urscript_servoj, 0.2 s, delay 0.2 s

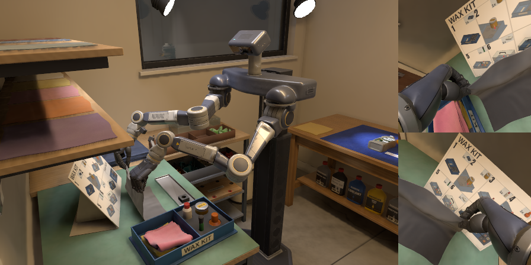R joints -32 85 94 78 -52 -67 -53, 631 -221 963, -1 14 -99, 100 1 -1, 0, tips 16 39 126, 24 52 126, 9 52 128, -10 43 56, -22 41 51. L joints 8 63 -55 67 29 -75 41, 646 17 964, -1 -8 -100, -100 7 0, 0, tips 16 -41 125, 24 -53 126, 7 -47 126, -10 -43 56, -22 -41 51. Torso joints 601. Base. Camera 955 988 1576, -49 -80 -35, -85 53 -3
servoj([-0.5514, 1.4783, 1.6448, 1.3533, -0.9017, -1.1632, -0.9241]) # right
rq_move(255) # right
set_thumb([0.016, 0.039, 0.126]) # right
set_index([0.024, 0.052, 0.126]) # right
set_middle([0.009, 0.052, 0.128]) # right
set_ring([-0.010, 0.043, 0.056]) # right
set_little([-0.022, 0.041, 0.051]) # right
servoj([0.1400, 1.0922, -0.9581, 1.1657, 0.5043, -1.3134, 0.7178]) # left
rq_move(255) # left
set_thumb([0.016, -0.041, 0.125]) # left
set_index([0.024, -0.053, 0.126]) # left
set_middle([0.007, -0.047, 0.126]) # left
set_ring([-0.010, -0.043, 0.056]) # left
set_little([-0.022, -0.041, 0.051]) # left
set_torso([0.601])
set_base([0.000, 0.000, 0.0000])

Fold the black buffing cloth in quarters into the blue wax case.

servoj([-0.5056, 1.4412, 1.6796, 1.2464, -0.8870, -1.0879, -0.9067]) # right
set_thumb([0.017, 0.059, 0.119]) # right
set_index([0.022, 0.043, 0.122]) # right
set_middle([0.005, 0.039, 0.121]) # right
set_ring([-0.010, 0.043, 0.055]) # right
set_little([-0.021, 0.041, 0.051]) # right
servoj([0.1033, 1.0921, -0.9541, 1.0340, 0.5025, -1.2084, 0.6853]) # left
set_thumb([0.017, -0.059, 0.119]) # left
set_index([0.021, -0.043, 0.123]) # left
set_middle([0.005, -0.039, 0.121]) # left
set_torso([0.602])
set_base([0.000, 0.000, 0.0002])
